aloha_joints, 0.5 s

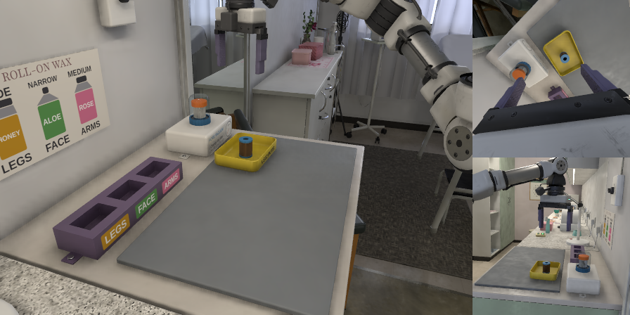R joints 42 121 -76 83 -61 106 144, 739 56 223, 1 0 -100, -99 10 -1, 110. Torso joints 539. Base. Camera 240 720 385, 55 -71 -43, -79 -61 0
[0.736, 2.104, -1.320, 1.444, -1.060, 1.847, 2.521, 1.00, 0.539, 0.000, 0.000, 0.000]

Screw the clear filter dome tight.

[0.768, 2.104, -1.302, 1.493, -1.038, 1.842, 2.545, 1.00, 0.539, 0.000, 0.000, 0.000]
